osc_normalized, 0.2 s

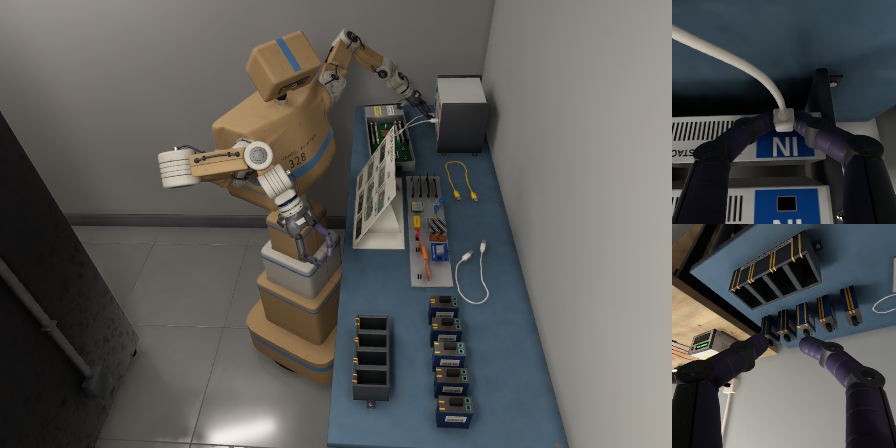R 432 -416 325, 56 -5 -83, 9 100 0, 25, tips 0 -21 146, 0 21 146. L 248 739 70, 61 31 -73, -46 89 0, 9, tips 0 13 145, 0 -13 146. Base. Camera 941 -1086 1248, -41 59 -69, 85 52 -6

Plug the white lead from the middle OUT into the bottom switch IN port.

[0.000, 0.000, 0.000, 0.000, 0.000, 0.000, 0.60, 0.000, 0.000, 0.000, 0.000, 0.000, 0.000, -0.004, -0.002, 0.004, 0.000, 0.000, 0.000, 1.00, 0.000, 0.098, 0.050, 0.000, -0.145, 0.096, 0.000, 0.000, 0.000]
